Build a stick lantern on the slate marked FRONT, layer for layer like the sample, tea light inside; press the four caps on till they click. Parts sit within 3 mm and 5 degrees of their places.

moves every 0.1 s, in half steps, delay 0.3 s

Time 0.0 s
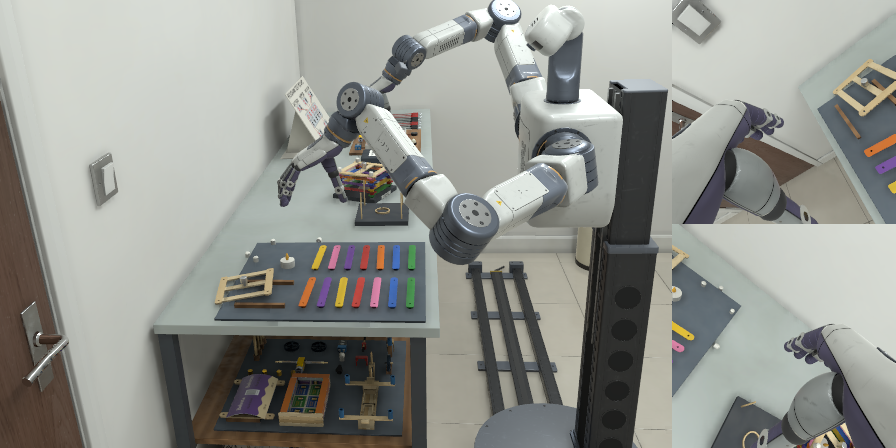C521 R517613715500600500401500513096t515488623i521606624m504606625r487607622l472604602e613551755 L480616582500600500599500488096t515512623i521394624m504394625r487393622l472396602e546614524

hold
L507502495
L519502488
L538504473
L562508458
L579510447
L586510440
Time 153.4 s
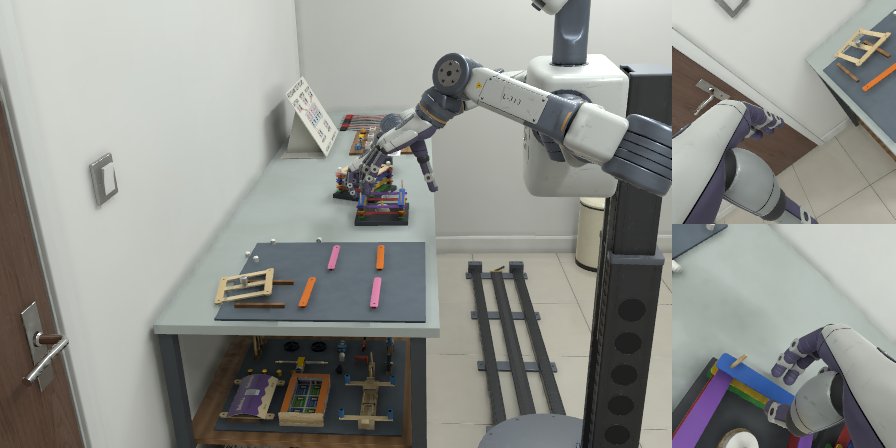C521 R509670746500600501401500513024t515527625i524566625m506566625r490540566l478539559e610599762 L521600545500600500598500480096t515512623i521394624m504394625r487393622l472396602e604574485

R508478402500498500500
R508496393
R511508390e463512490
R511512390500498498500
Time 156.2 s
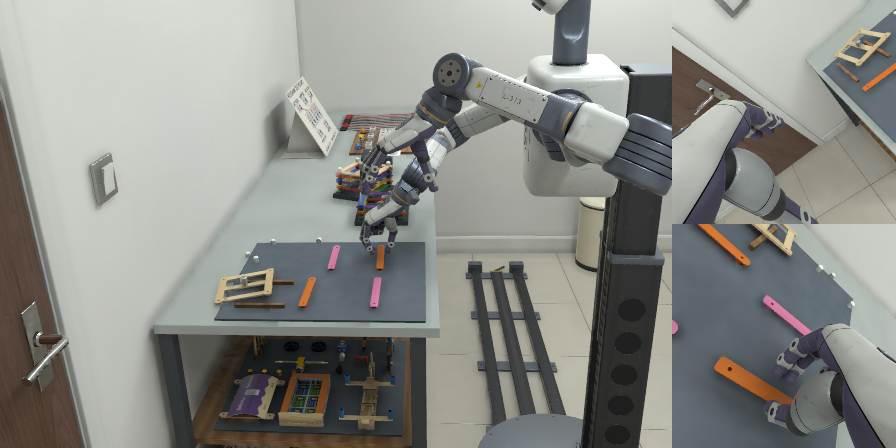C521 R517682661500600500400500509024t515527625i524566625m506566625r490540566l478539559e575624735 L521600545500600500598500480096t515512623i521394624m504394625r487393622l472396602e604573485

hold
hold
Rt500506500i500495500m500495500
hold
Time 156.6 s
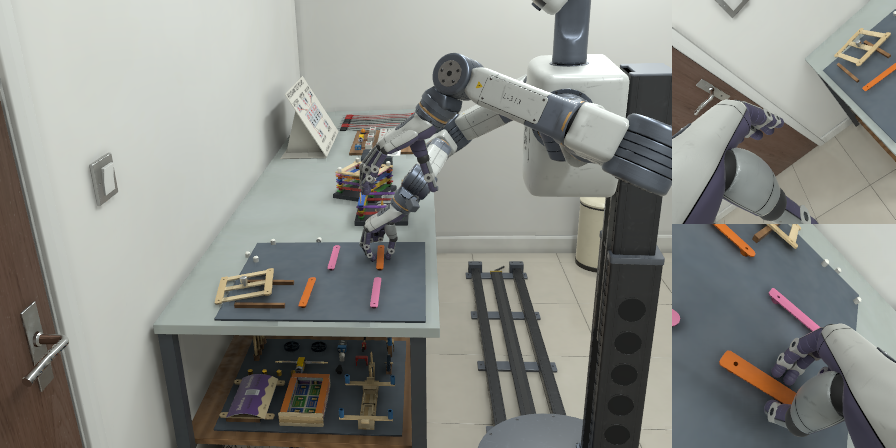C521 R517686661500600500400500509024t515527625i524566625m506566625r490540566l478539559e576626734 L521600545500600500598500480096t515512623i521394624m504394625r487393622l472396602e604573485

Rt500507500i500494500m500495500
R500502500t500507500i500494500m500494500
Rt500504498i500498499m500499499
Rt500505498m500499499r500500499l501500499
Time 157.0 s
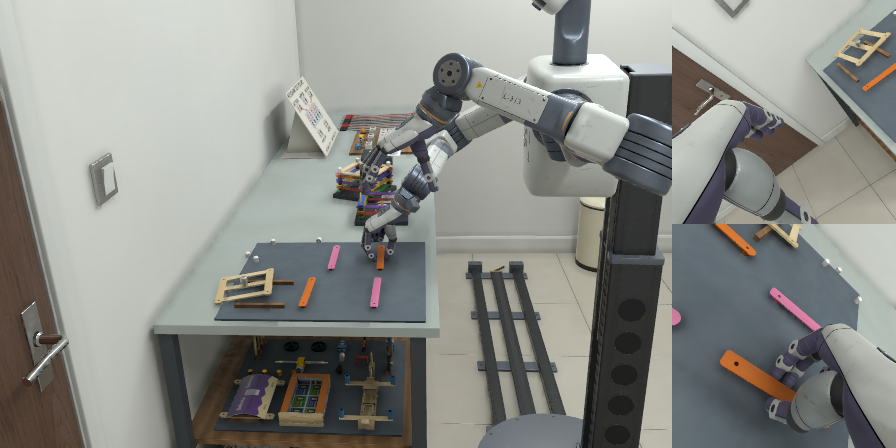C521 R517687661500600500400500509017t515531625i524562626m506562626r490540566l478539559e576626734 L521600545500600500598500480096t515512623i521394624m504394625r487393622l472396602e604573485

Rr500500498l501500498
R500500500
R500498500m500498499r500500498l500500498
R500496500
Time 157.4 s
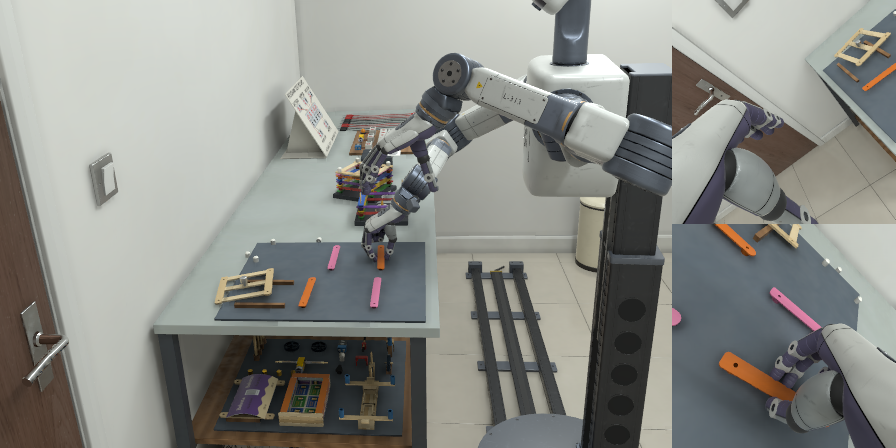C521 R517687661500600500400500509015t515531625i524561625m506562626r490540565l479539559e576626734 L521600545500600500598500480096t515512623i521394624m504394625r487393622l472396602e604573485

R500494500
hold
hold
hold
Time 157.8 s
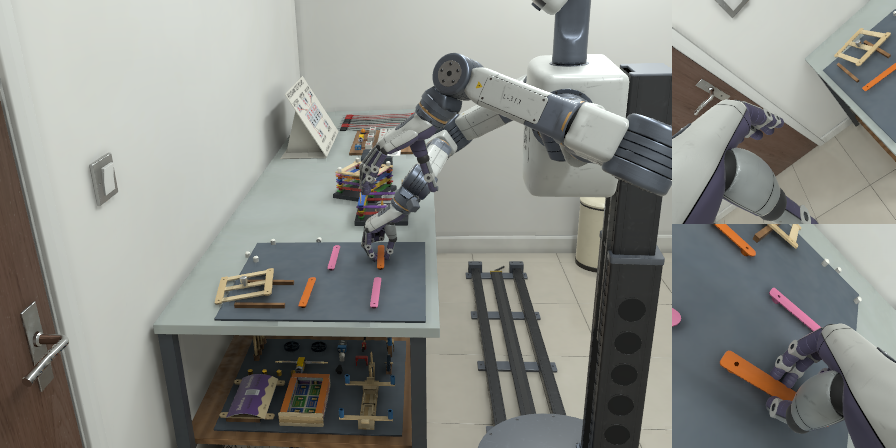C521 R517686661500600500400500509015t515532625i524562625m506562625r491540563l479539557e576626734 L521600545500600500598500480096t515512623i521394624m504394625r487393622l472396602e604573485

R498482502
R499462504e494478511
R500440518500492500500e501460527
R505430536500484500500e517448546
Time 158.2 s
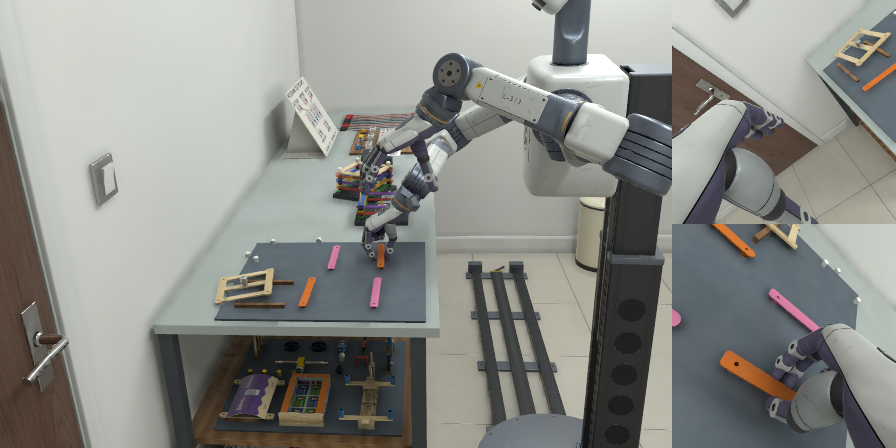C521 R517686661500600500400500509015t515532625i524562625m506562625r491540563l479539557e576626734 L521600545500600500598500480096t515512623i521394624m504394625r487393622l472396602e604573485

R506436559500472500500e541440566
R509450573500464500500e560436574
R509458586500460500500
R509460586500458500500
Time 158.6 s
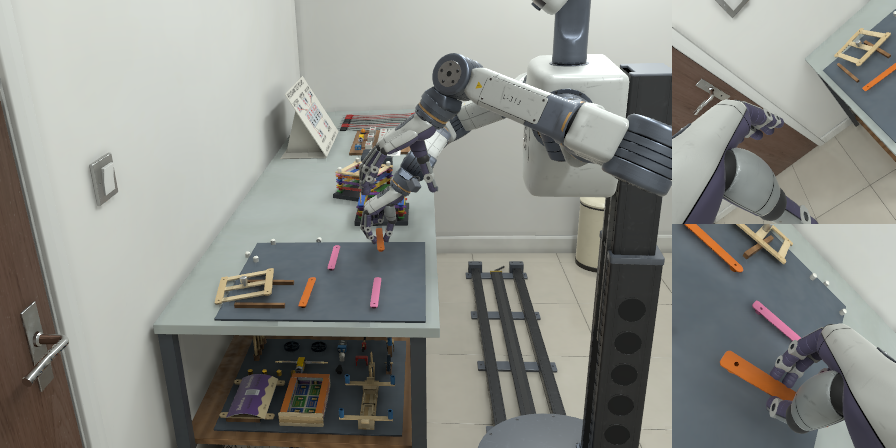C521 R518673666500600500400500502015t515532625i524562625m506562625r491540563l479539557e577619740 L521600545500600500598500480096t515512623i521394624m504394625r487393622l472396602e604573485

R509462586500458500500t501504499i499498500
R508464588500458498500
R510468590500458498500
R508472590498458500500
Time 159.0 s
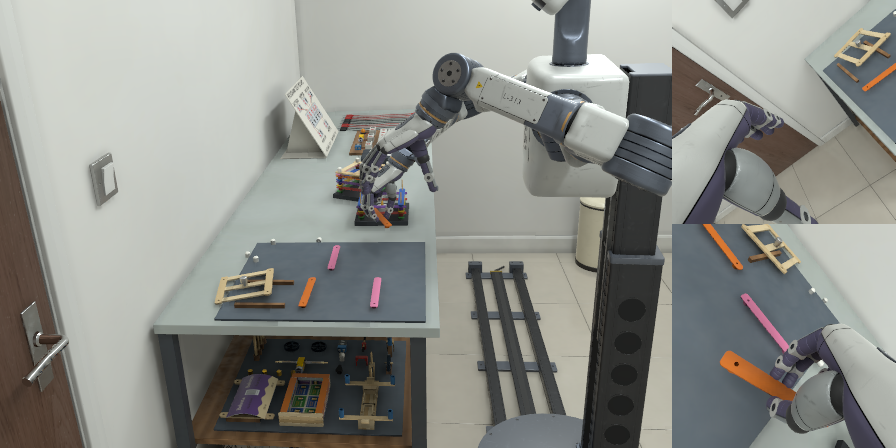C521 R519665683500600501404500474015t515532625i524562625m506562625r491540563l479539557e590606754 L521600545500600500598500480096t515512623i521394624m504394625r487393622l472396602e604574485

R508478588498458500500
R508480590500458500500
R510486590500458500500
R511490592500458500500
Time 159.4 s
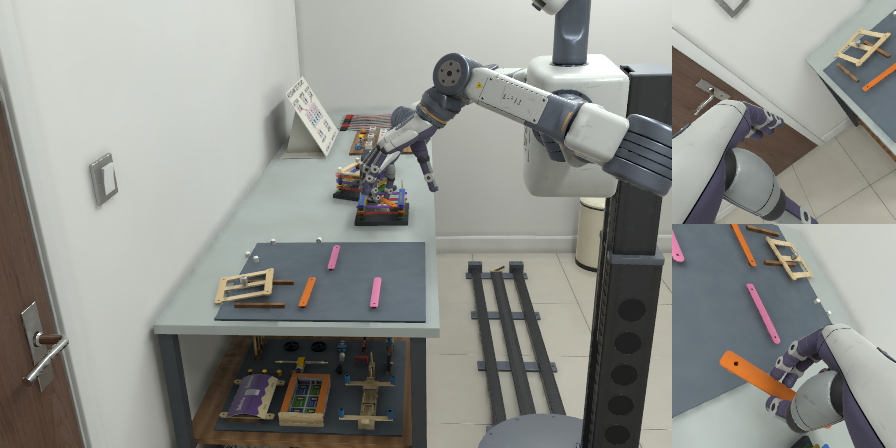C521 R521658701500600500415500447015t515532625i524562626m506562625r491540563l479539557e605596761 L521600545500600500598500480096t515512623i521394624m504394625r487393622l472396602e604574485

R509494592500458500500
R509494594500456500500
R509496594500456500500e494498499
R509496592500458500500e484498497
